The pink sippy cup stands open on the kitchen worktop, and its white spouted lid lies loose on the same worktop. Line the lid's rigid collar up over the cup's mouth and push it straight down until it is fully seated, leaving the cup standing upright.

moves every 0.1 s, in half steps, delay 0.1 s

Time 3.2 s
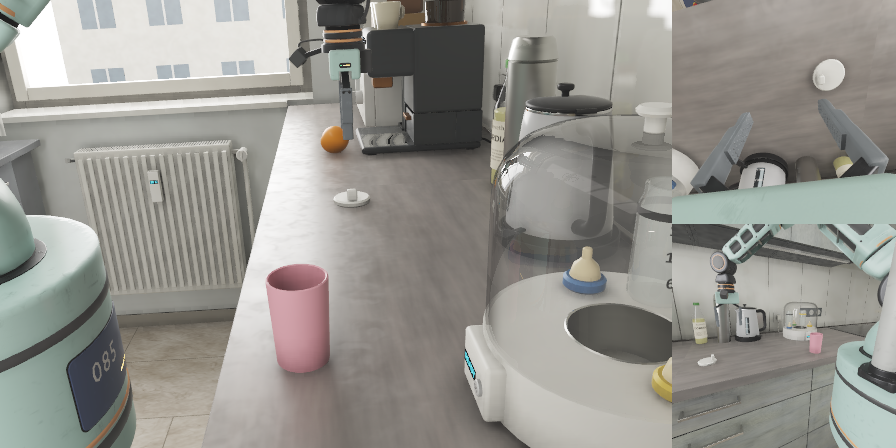C521 R499555503500600500497500600080e454447435

R490572607
R491584586
R493584560
R497570533
R498550514
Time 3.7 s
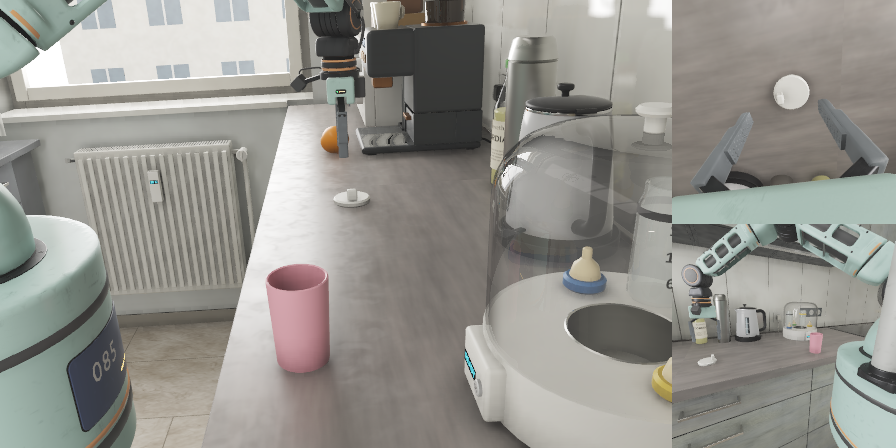C521 R497569524500600499497501600080e458463452

R499530506
R498516502
R500506500
hold
R500502498
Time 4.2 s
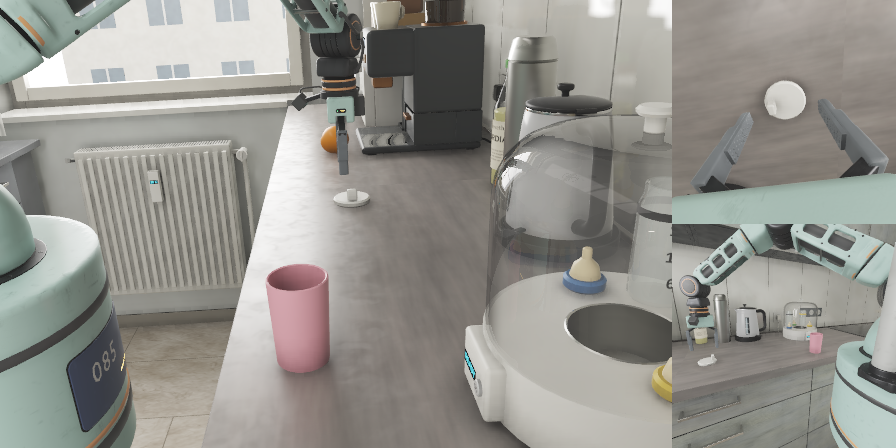C521 R497576526500600500497500600080e459467455

hold
hold
hold
R510516498
R518534499
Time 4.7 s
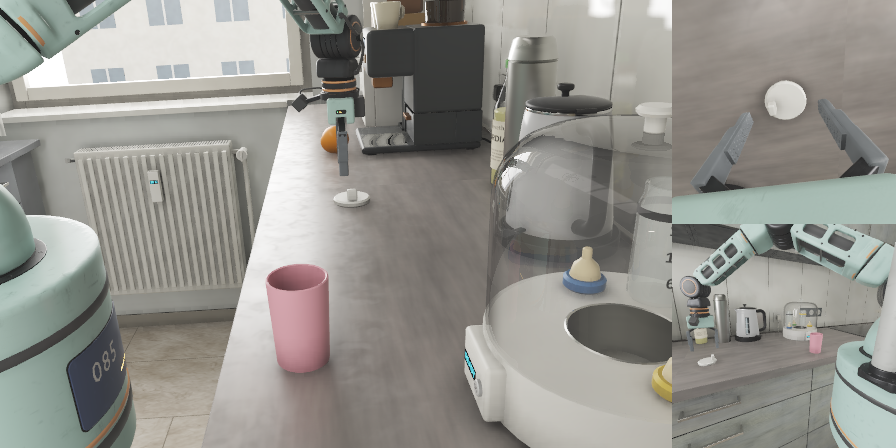C521 R497577526500600500497500600080e459468455

R522554499
R518564499
R510564498
R504558499e517538507
R500544500
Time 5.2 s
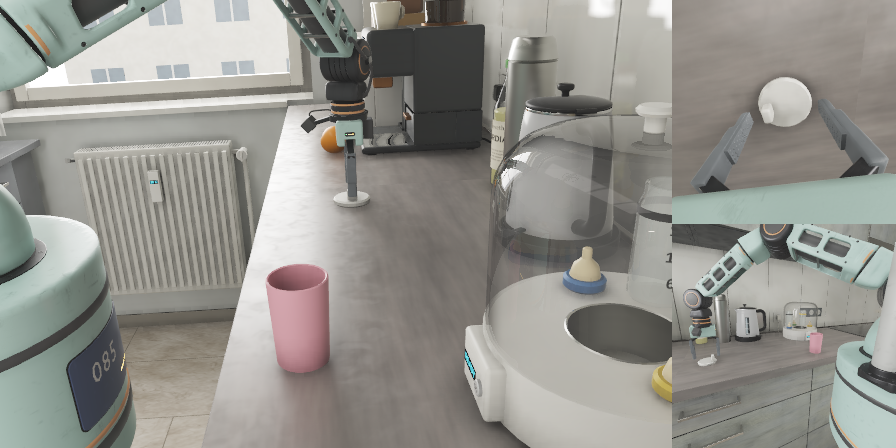C521 R500588526500600500497500600080e462475457

R500528500
R500514500
R500506500
hold
R498500500500500500460
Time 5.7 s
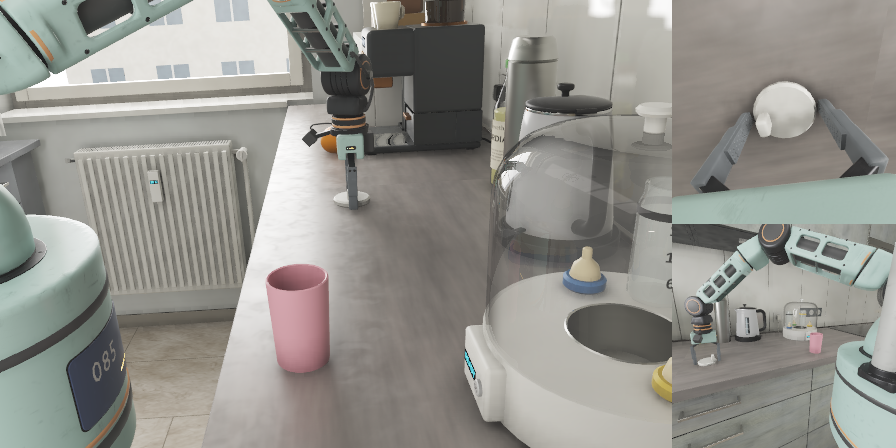C521 R501593526500600500497500600080e464479458

R498498500500500500460
R498498500500500500460
R500498500500500500460
R500500498500500500490
R500500498500500500490
R500500498500500500490
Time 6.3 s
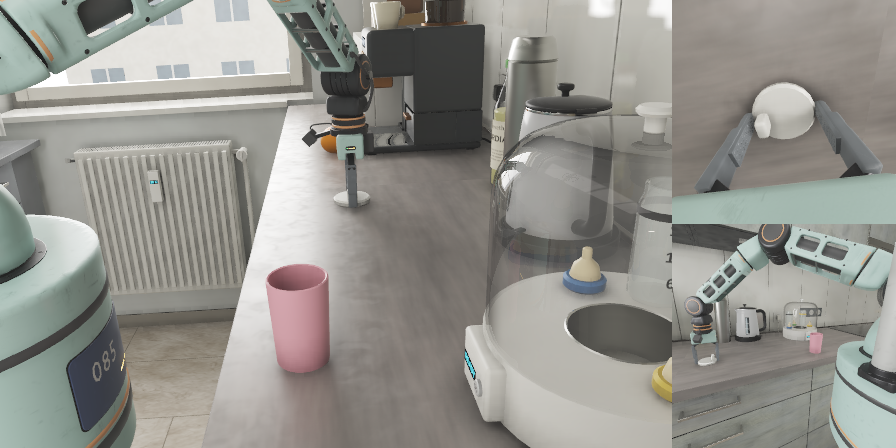C521 R500594526500600500497500600070e464479458

R500498500
hold
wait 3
R500486500
R500470500
R500444498
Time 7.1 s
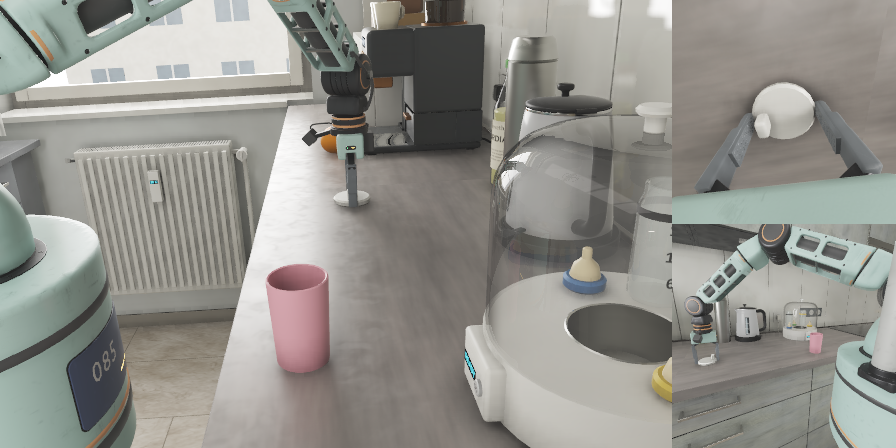C521 R501593526500600500497500600070e464479458

R499422494
R498398486
R494380475
R493374457
R490378439
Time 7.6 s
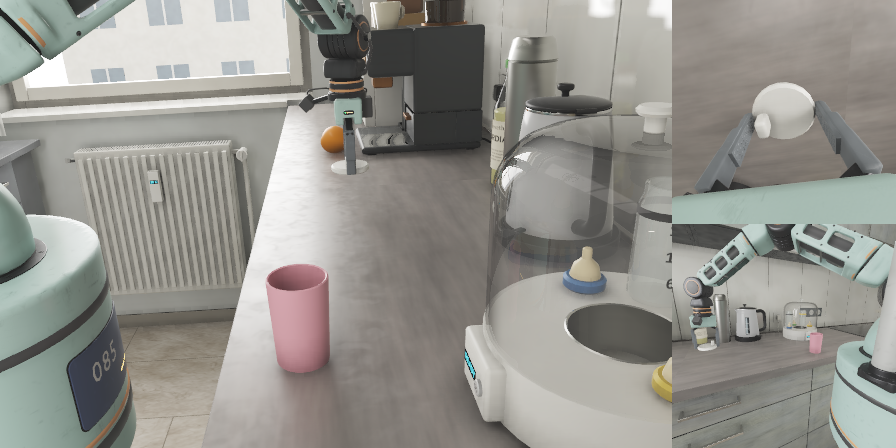C521 R500574524500600500497500600070e460468453

R489394417
R486412399
R483434381e469416408
R482452373
R481472367
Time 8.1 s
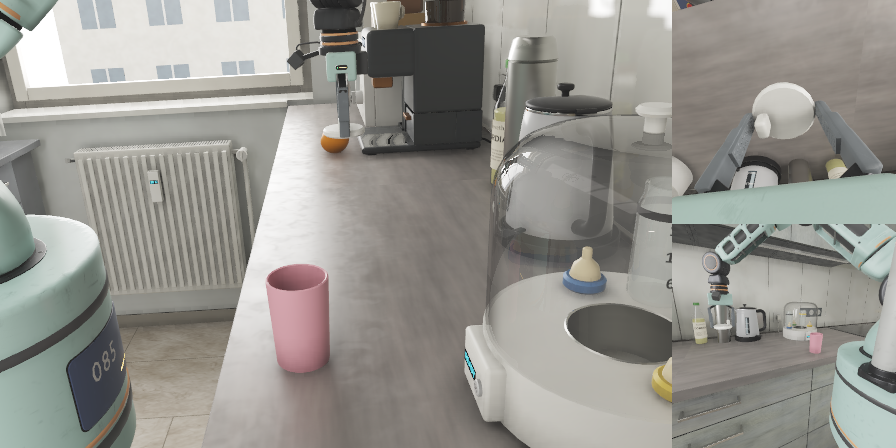C521 R498554504500600500497500600070e454448438

R481484363
R480494361
R480498361
R480498361
R480498361
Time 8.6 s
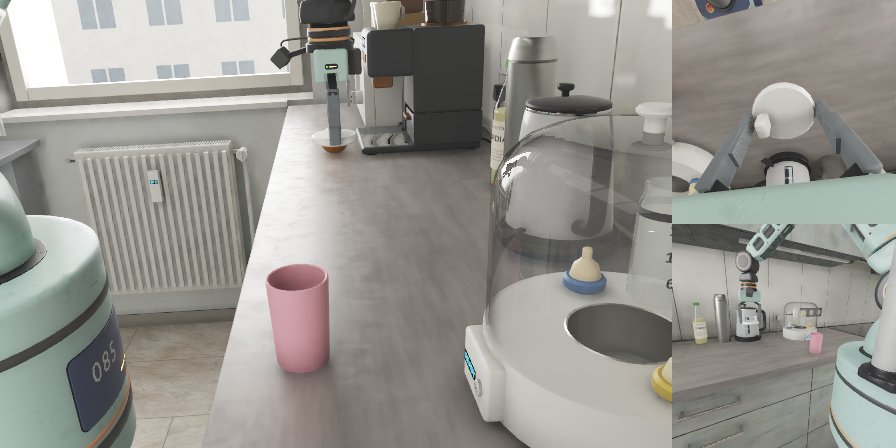C521 R494552476500600500497500600070e446435420

R480498361
R482500361
R482500361
R480500361
R480498361
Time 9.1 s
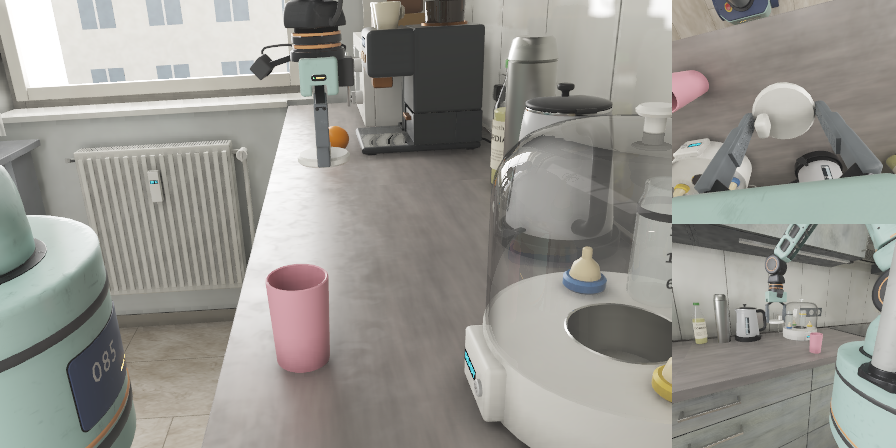C521 R490552447500600500497500600070e436428407

R481498363
R481500363
R480504361
R482508361e469490456
R481512365e477494457
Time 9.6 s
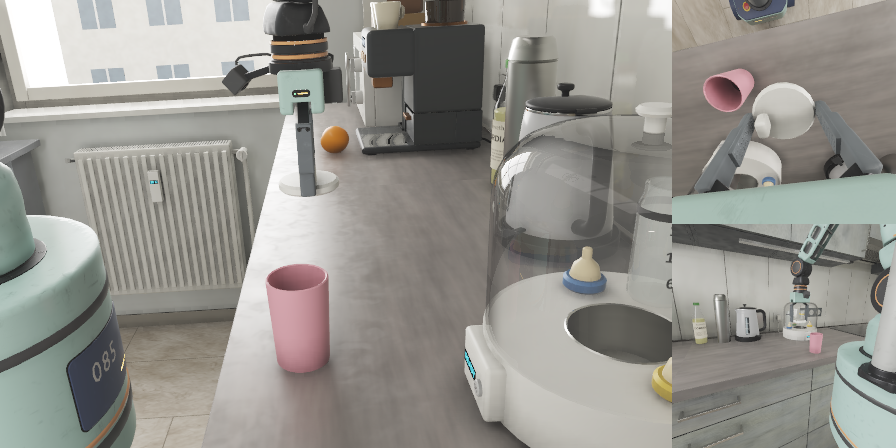C521 R486552418500600500497500600070e426423397

R483518381
R485522403
R490522435
R494520462
R497514480
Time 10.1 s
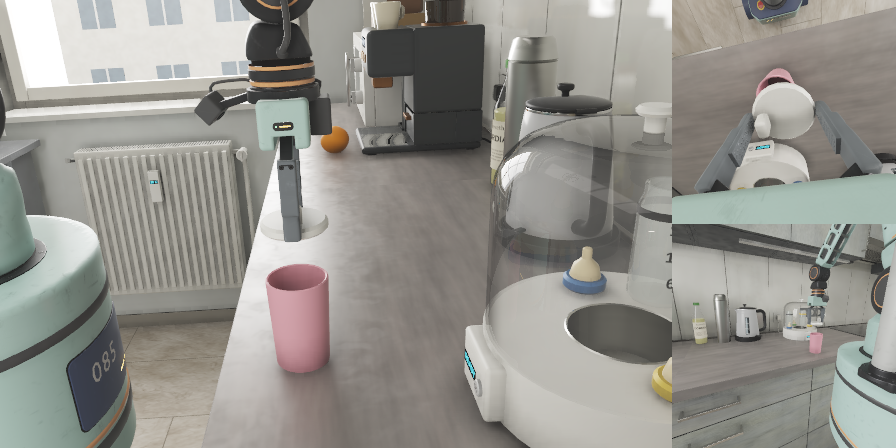C521 R483556397500600500497500600070e424423390

R499510492
hold
hold
hold
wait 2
R500512500
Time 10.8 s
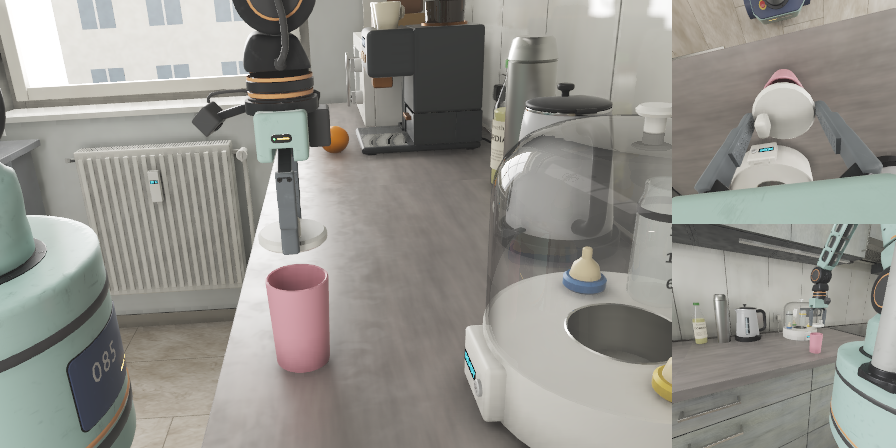C521 R483558395500600500497500600070e425423389

R502524500
R502540498
R502546498
R500542498
R498536500
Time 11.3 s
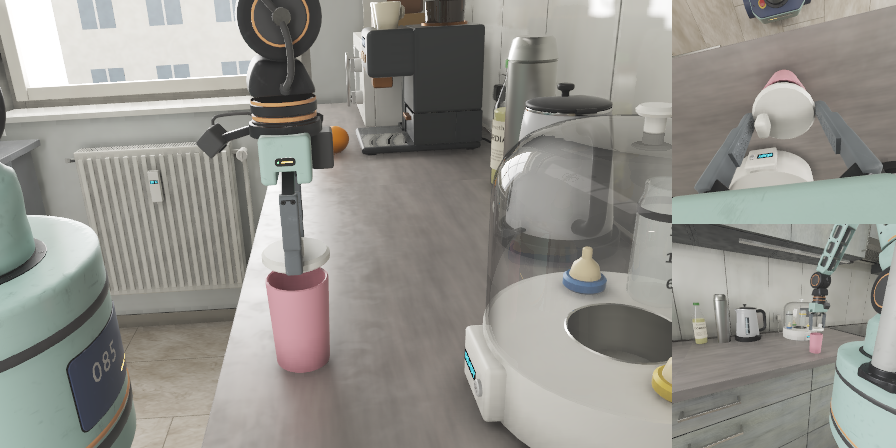C521 R483565395500600500497500600070e430425387

R498526500
R498522500
R500518500
R500522500
R500526500
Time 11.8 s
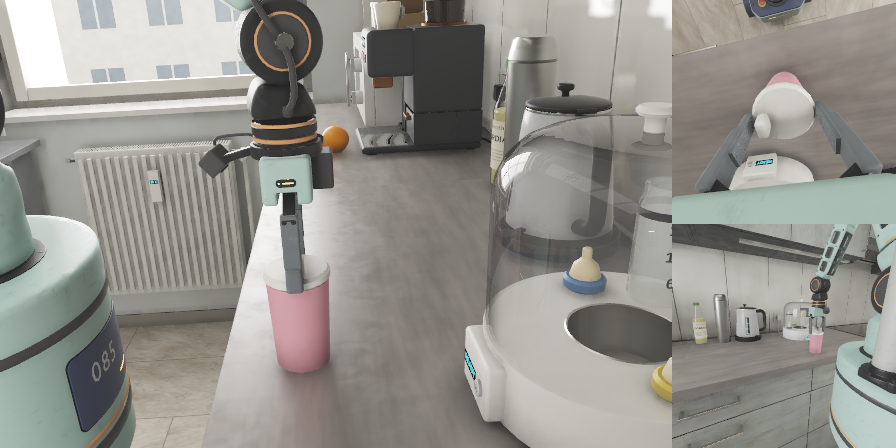C521 R483569395500600499497501600070e435427387

R500532500
hold
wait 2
R500520500
R500508500
R500496500
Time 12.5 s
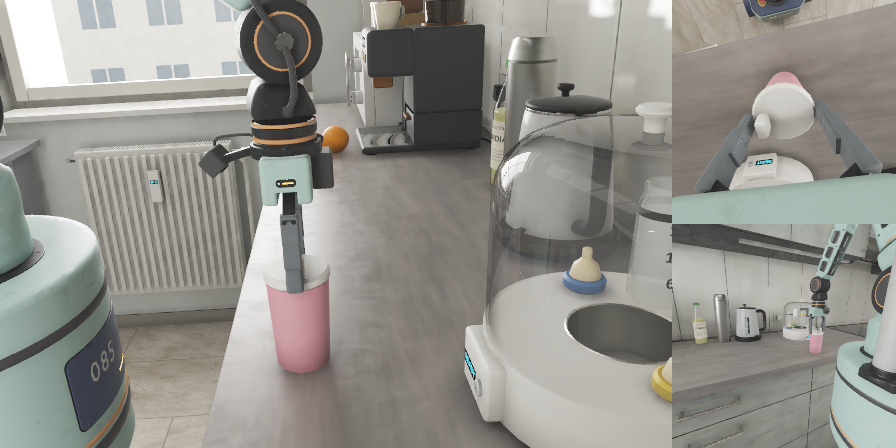C521 R483569395500600499497501600070e435428387

R500488500
R500486500
hold
hold
hold
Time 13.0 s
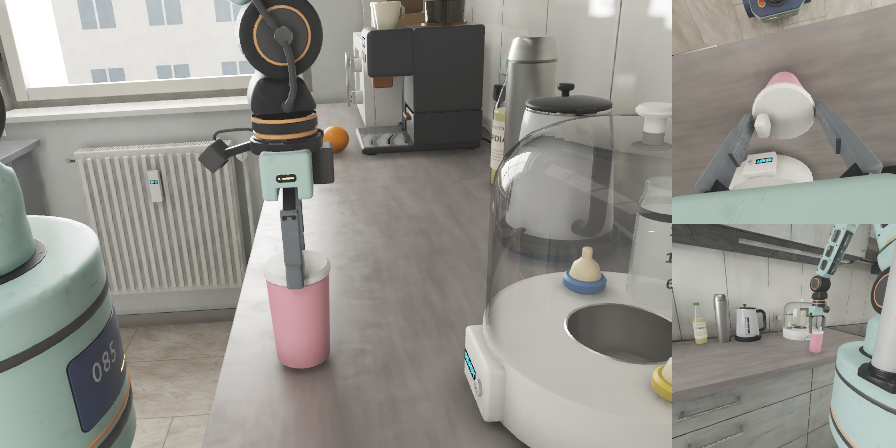C521 R483567395500600500497500600070e434427387

hold
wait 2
R498504500
R498508500
R500510500
R500510500500500500510
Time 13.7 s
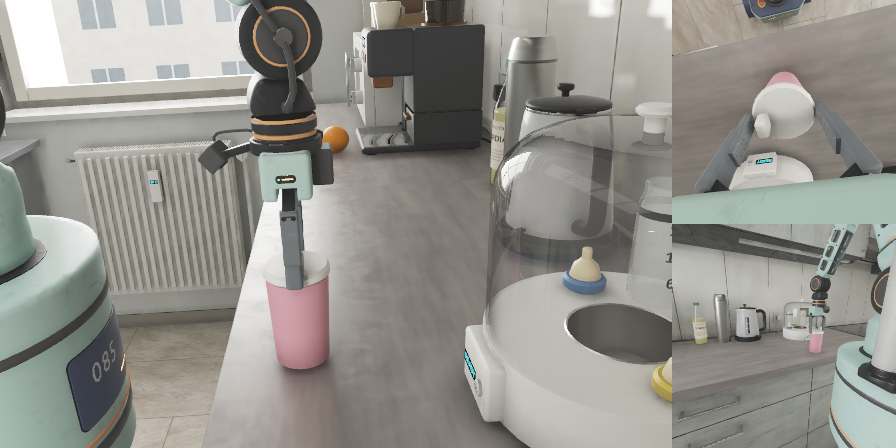C521 R483568395500600500497500600070e434427387

hold
hold
hold
hold
hold
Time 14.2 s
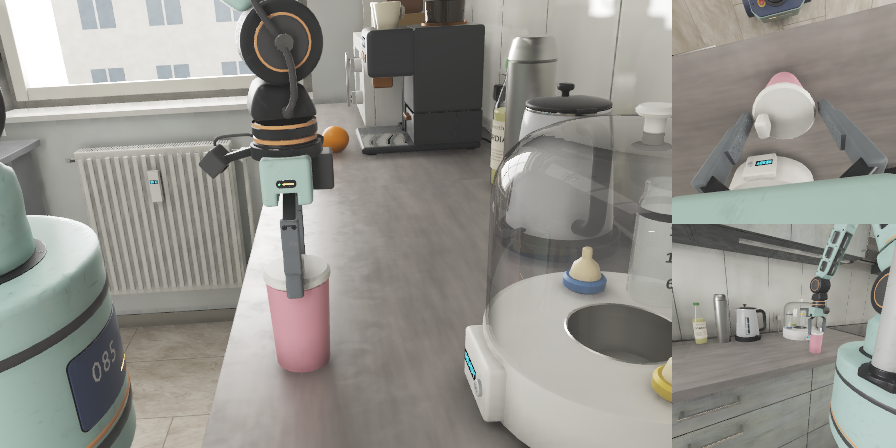C521 R483569395500600500497500600080e435428387

R500496500
R500484500
R500468500
R500438500
R498414500
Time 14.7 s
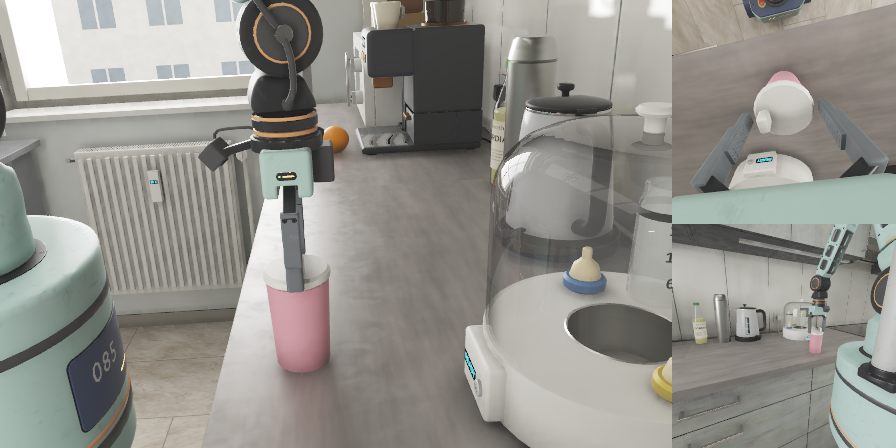C521 R483566395500600500497500600080e433427387

R500398500
R498398500
R500416500
R498440500
R500466500
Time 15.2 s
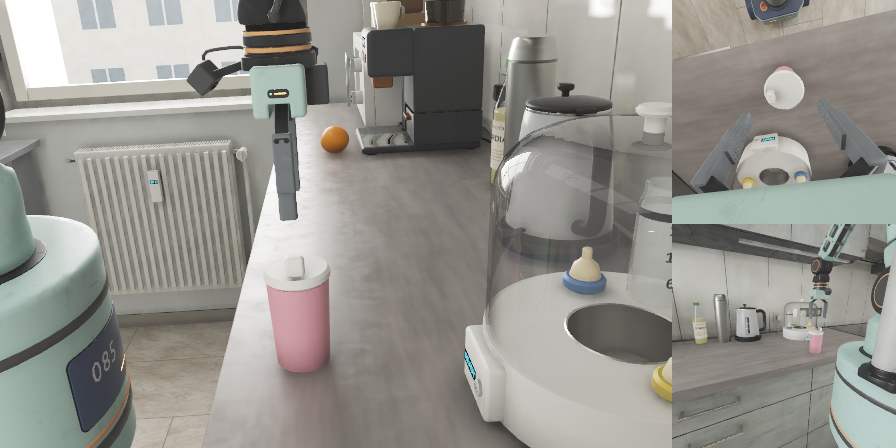C521 R483548395500600500497500600080e417421391

hold
hold
hold
hold
hold
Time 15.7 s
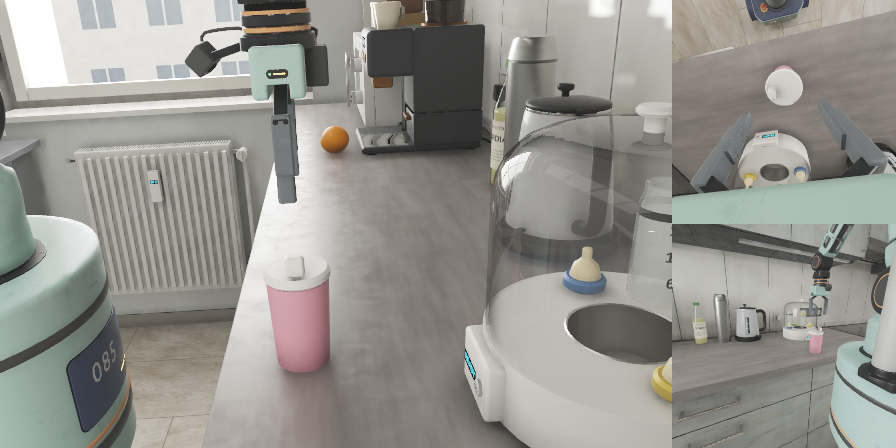C521 R483544395500600500497500600080e414420393

hold
hold
hold
hold
hold
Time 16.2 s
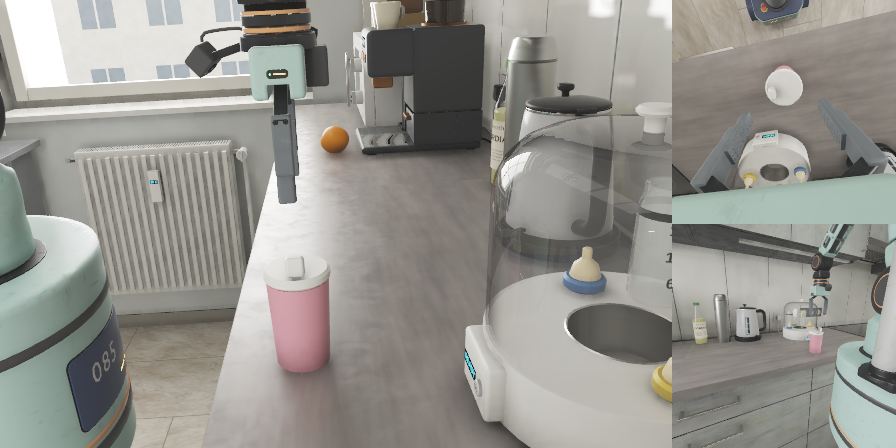C521 R483544395500600500497500600080e414420393

done
